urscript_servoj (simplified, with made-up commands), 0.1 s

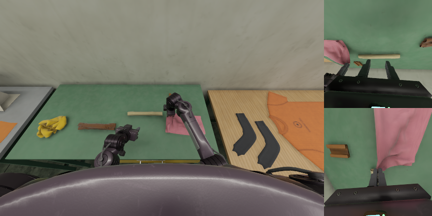R joints 14 -3 -18 83 -22 -82 -51, 534 -46 973, 22 9 -97, -98 -2 -22, 2. L joints -38 -7 1 128 -14 -49 -7, 395 171 1016, 64 -16 -75, 22 97 -1, 43. Torso joints 944. Base. Head 0 56. Camera 125 0 1643, 56 0 -83, 0 -100 0
right: servoj([0.2366, -0.0440, -0.3212, 1.4466, -0.3858, -1.4367, -0.8846])
right: rq_move(251)
left: servoj([-0.6710, -0.1297, 0.0244, 2.2287, -0.2359, -0.8540, -0.1185])
left: rq_move(156)
set_torso([0.944])
set_base([0.000, 0.000, 0.0000])
set_head([-0.0016, 0.9785])

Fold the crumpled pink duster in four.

right: servoj([0.1719, -0.0439, -0.2800, 1.5676, -0.4280, -1.4149, -0.9070])
right: rq_move(250)
left: servoj([-0.7261, -0.1272, -0.0153, 2.2222, -0.2337, -0.7264, -0.1444])
set_base([0.000, 0.000, 0.0002])
